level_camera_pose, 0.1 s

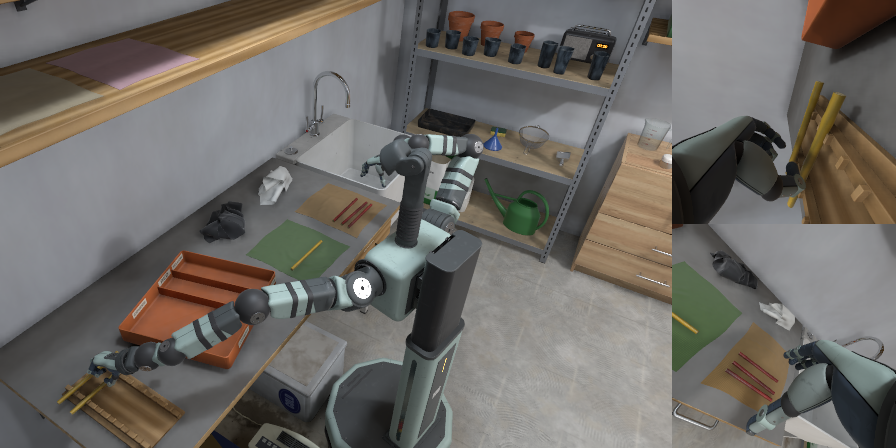R 165 934 1443, -1 100 0, -73 -1 68, 81, tips 13 -10 103, 18 89 104, 3 90 105, -11 90 102. L -605 1135 733, -50 83 -26, 81 33 -49, 13, tips 14 -21 90, 15 -57 92, 6 -37 62, -8 -34 55. Base. Camera 2039, 2 62 78, 100 -3 0
R541733611499600500427499568081t500500500i500500500m500500500r500500500 L349784433450583474581533451013t500500500i500500500m500500500r500500500 B500500500

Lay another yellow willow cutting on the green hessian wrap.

L348786432450583475580534451013m500500499
